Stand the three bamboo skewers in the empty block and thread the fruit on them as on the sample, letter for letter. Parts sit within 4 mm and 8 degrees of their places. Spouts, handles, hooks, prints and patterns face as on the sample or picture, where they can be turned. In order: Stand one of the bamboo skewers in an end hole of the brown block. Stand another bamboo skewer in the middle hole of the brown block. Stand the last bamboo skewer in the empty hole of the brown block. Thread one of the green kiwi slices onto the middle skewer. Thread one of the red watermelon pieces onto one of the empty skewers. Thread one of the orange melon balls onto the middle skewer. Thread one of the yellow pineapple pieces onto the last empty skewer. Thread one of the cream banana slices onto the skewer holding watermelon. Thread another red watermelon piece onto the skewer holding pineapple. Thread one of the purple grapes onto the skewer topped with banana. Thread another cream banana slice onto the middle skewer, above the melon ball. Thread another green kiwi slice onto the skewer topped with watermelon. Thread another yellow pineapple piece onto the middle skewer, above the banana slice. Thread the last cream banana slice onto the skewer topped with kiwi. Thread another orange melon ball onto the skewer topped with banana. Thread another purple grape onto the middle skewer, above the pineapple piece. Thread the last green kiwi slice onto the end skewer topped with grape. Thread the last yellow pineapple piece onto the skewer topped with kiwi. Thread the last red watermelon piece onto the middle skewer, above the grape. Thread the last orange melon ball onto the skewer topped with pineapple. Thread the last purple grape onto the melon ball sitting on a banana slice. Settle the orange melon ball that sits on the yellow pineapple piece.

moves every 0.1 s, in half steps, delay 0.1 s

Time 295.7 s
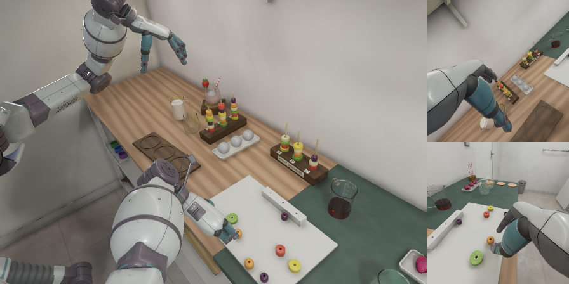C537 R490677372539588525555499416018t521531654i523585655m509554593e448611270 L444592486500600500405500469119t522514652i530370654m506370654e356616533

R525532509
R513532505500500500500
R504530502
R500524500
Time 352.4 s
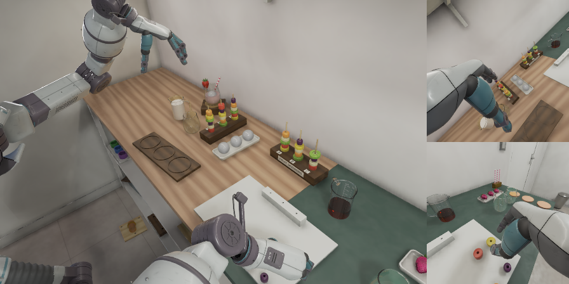C537 R527674342524589540586500450022t521528653i522588655m509554593e426611239 L445592485500600500405500469119t521514652i530370654m506370654e356616533

R498504495
hold
hold
R509508509
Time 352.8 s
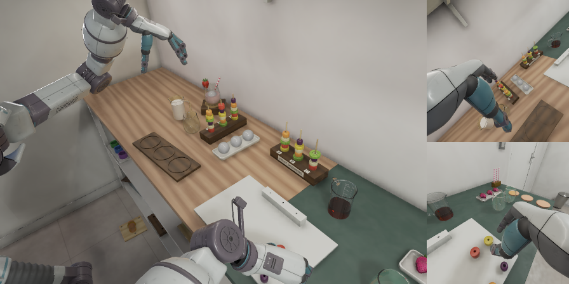C537 R526675340523589540586500450022t521528653i522588655m509554593e425611238 L445593486500600500405500469119t521514652i530370654m506370654e356616533

R518516518
R525526526
R525530525501502498500
R518532518
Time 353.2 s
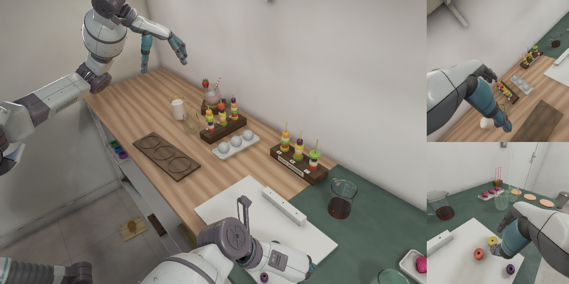C537 R530679344523589540586500450022t521528653i522588655m509554593e428612241 L445593486500600500405500469119t522514652i530370654m506370654e356616533

R509530509
R503528504
R500524500500500500500
R501516498
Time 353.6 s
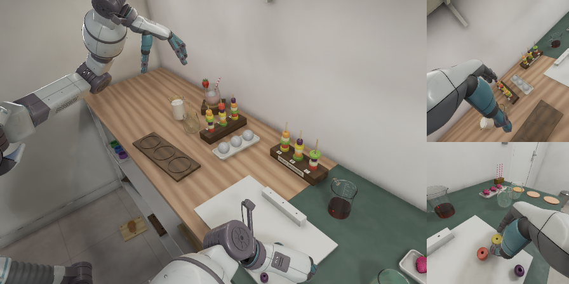C537 R531685346524588540586500449022t521528653i522588655m509554593e431615244 L445593486500600500405500469119t521514652i530370654m506370654e356616533

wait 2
Rt499501500i500499500
R500502500t499505500i500495500
hold
Ri501495500
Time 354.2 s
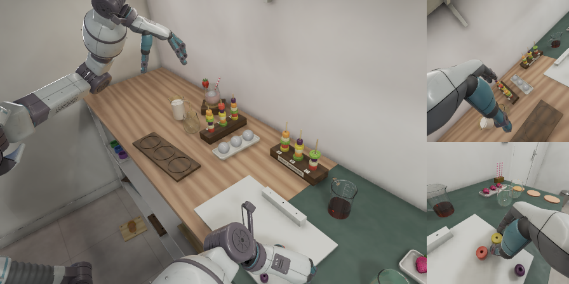C537 R531686346524588540586500449021t522528653i522587655m509554593e431616244 L444593486500600500405500469119t521514652i530370654m506370654e356616533

Rt500504500i501495500
Rt500504500i501495500
Rt499504500i500495500
Rt499505499i500495499m500500499
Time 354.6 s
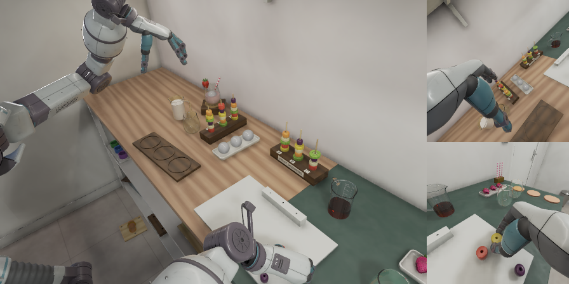C537 R531686346524588540586500449015t522532653i523581655m509554593e431616244 L444593486500600500405500469119t521514652i530370654m506370654e356616533

Rt501515496i502486496m500500497
Rt502525492i504477492m500499496
Rt502527491i504476491m500499496
Rt502528491i505474490m500500496
